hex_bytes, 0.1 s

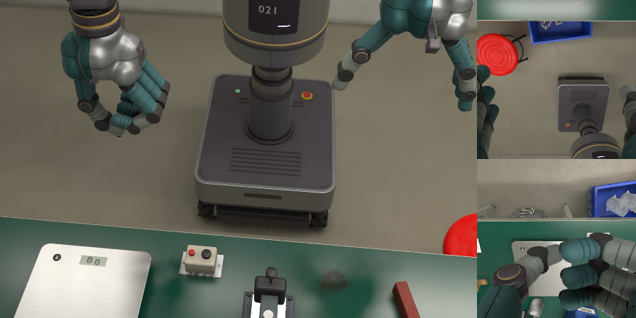R -251 804 797, -1 100 -6, 99 0 -11, 0, tips 0 -1 231, 37 17 174, 0 19 173, -37 17 174. L 319 717 823, 0 100 0, -99 0 10, 202, tips 0 120 232, 37 -117 234, 0 -117 234, -37 -117 234. Camera 1874, 0 75 66, 100 0 0

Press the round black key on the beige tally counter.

77E8E48957FA7D77F7FFF8008008008008008008008008008008008007FB7FC7FF800800800000800800800800800800800800800800800800
